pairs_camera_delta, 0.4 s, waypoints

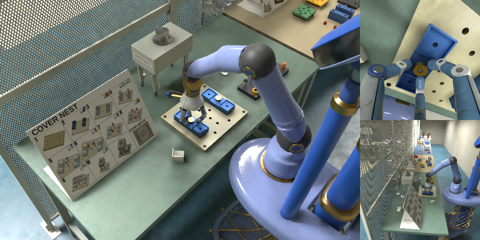R 46 -3 1429, 0 67 75, 70 -53 47, 32, tips 0 -26 147, 20 12 146, -20 12 146. Base. Camera 1146, 0 -65 -76

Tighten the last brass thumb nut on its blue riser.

position x=+0 y=+2 z=+2 rotation rx=-0.1 ry=+0.2 rz=+0.3 grip=-12 thumb thumb_x=+0 thumb_y=+9 thumb_z=+0 index index_x=-5 index_y=-3 index_z=+1 middle middle_x=+3 middle_y=-2 middle_z=+1
